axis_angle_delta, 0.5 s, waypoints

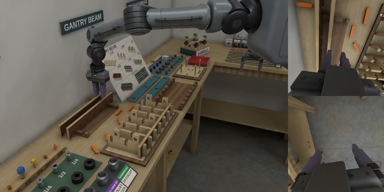R 534 -196 930, 0 0 -100, -43 -90 0, 94. L 282 745 978, 0 0 -100, -59 -81 0, 28. Base. Camera -873 726 1551, 88 -15 -46, -17 -98 -1

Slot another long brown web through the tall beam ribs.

right position: 0.0 -0.1 0.0
left position: 0.5 3.1 -3.1; rotation: 0.03 -0.23 0.97 2.0
base: 0.0 0.0 0.0
